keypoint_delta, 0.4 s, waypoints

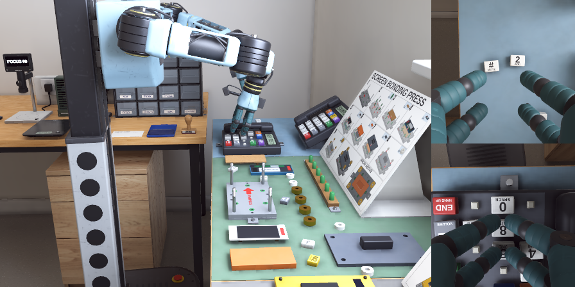R 68 441 1414, -31 95 0, 0 0 100, 3, tips 19 -10 131, 19 9 131, -19 9 131, -19 -9 131. L 132 389 1674, 31 95 0, 0 0 -100, 30, tips 19 23 131, 19 -23 131, -19 -24 131, -19 23 131. Base. Camera 501, -1 33 95, 100 2 0

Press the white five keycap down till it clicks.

R501498503499499496499499505t500500499i500500500m500500500r500500500 L502501500501501496500500505t500499500i500500500m500500500r500500500 B500500500
